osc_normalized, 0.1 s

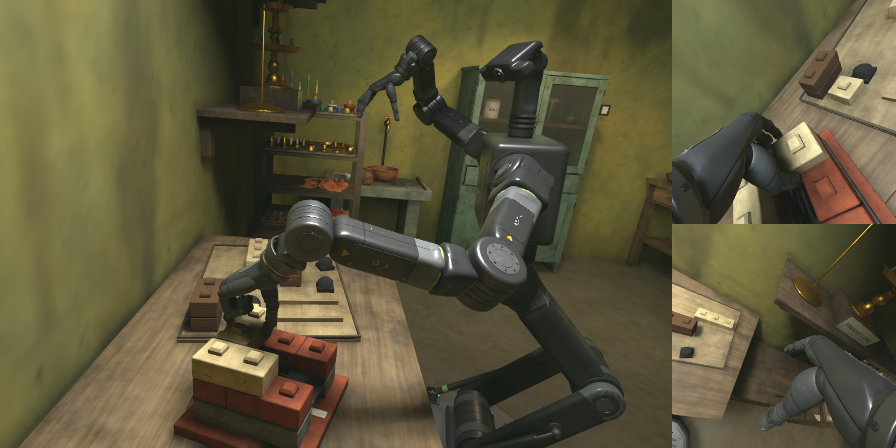R 406 -162 1240, 0 0 -100, 100 0 0, 96, tips 15 -12 123, 21 106 124, 4 106 125, -13 107 122, -28 104 102. L 487 617 924, 0 0 -100, -99 10 0, 33, tips 15 -14 124, 14 -80 125, 6 -45 63, -10 -43 56, -22 -41 51. Base. Camera 228 1212 1324, 19 -93 -31, -97 -23 8

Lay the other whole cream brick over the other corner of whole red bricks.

[-0.001, -0.002, 0.000, 0.000, 0.000, 0.000, -1.00, 0.000, 0.000, 0.000, 0.000, 0.000, 0.000, 0.000, 0.000, 0.000, 0.000, 0.000, 0.000, 0.000, 0.000, 0.000, 0.000, 0.001, 0.003, 0.000, 0.000, 0.000, 0.32, 0.000, 0.044, 0.003, -0.006, -0.045, 0.003, 0.000, 0.000, 0.000, 0.000, 0.000, 0.000, 0.000, 0.000, 0.000, 0.000, 0.000, 0.000]
